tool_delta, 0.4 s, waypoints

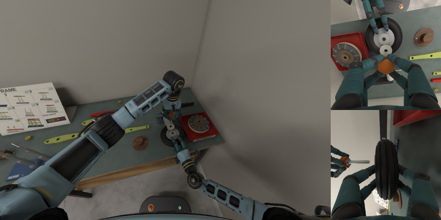R 58 607 302, -38 6 92, 3 100 -5, 30, tips 18 -22 129, 19 24 131, -19 25 131, -19 -22 130. L 32 472 380, 0 100 0, -100 0 -9, 5, tips 20 10 129, 19 -12 130, -19 -12 129, -19 13 130. Base. Head 0 48. Camera 1482, 0 75 67, 100 0 0

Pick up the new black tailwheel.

R501498507501500500485t501529487i500453469m500453469r500544472 L500500499500500500495t498487494i500523488m500521489r500476487
